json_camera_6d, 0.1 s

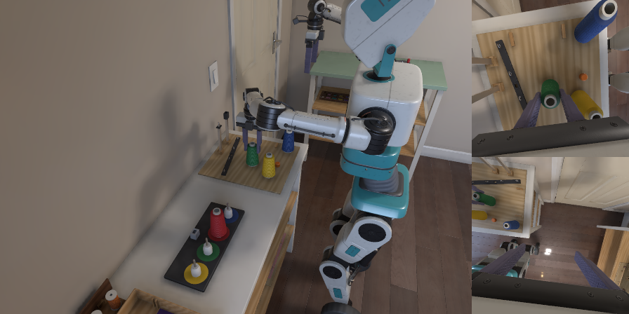R 350 -432 1550, 3 80 60, 39 -56 73, 128. L 73 -37 1468, 3 80 60, 93 20 -32, 47. Base. Camera 947, -3 -80 -60
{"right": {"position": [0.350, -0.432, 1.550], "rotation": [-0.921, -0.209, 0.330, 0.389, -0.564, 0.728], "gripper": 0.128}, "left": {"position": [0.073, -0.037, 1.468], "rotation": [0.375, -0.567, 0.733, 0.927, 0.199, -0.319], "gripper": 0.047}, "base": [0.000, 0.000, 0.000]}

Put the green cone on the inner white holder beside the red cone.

{"right": {"position": [0.350, -0.432, 1.550], "rotation": [-0.921, -0.209, 0.330, 0.389, -0.564, 0.728], "gripper": 0.128}, "left": {"position": [0.072, -0.043, 1.460], "rotation": [0.374, -0.568, 0.733, 0.927, 0.200, -0.318], "gripper": 0.041}, "base": [0.000, 0.000, 0.000]}
